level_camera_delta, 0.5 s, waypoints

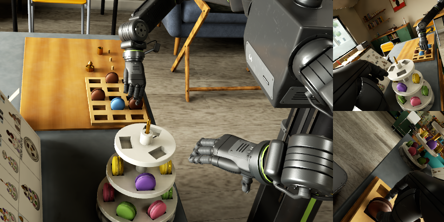R 17 751 1126, 0 100 0, 22 0 -98, 11, tips 13 22 105, 13 54 106, 5 37 62, -8 33 55, -18 33 50. L 174 506 574, -4 93 36, 78 25 -57, 81, tips 13 10 103, 18 -89 104, 3 -90 105, -11 -90 102, -24 -88 86. Base. Camera 804, 8 57 82, 99 -14 0

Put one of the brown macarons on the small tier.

R530410420497474505489t500510497i501490497m500500495r500500496l500500498 L500500500 B500500500
